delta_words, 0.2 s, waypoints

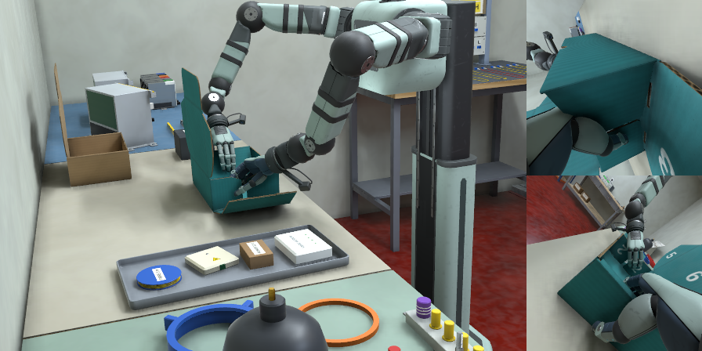R -122 499 1730, 5 98 -18, 23 -18 -96, 50, tips 13 14 104, 17 77 106, 3 76 105, -10 81 102. L -92 496 1497, -74 61 -27, 38 5 -92, 0, tips 13 -33 104, 18 -43 105, 4 -43 106, -11 -44 103. Base. Camera 537, -2 29 96, 100 5 0

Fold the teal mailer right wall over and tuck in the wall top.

R left 1 away 1 tipaway 0 close 7t500502500i500498500m500495500r500500500 L right 3 down 9 near 1 tipnear 1 tipleft 2 open 1t502479491i498507496m500507496r501505498 B500500500
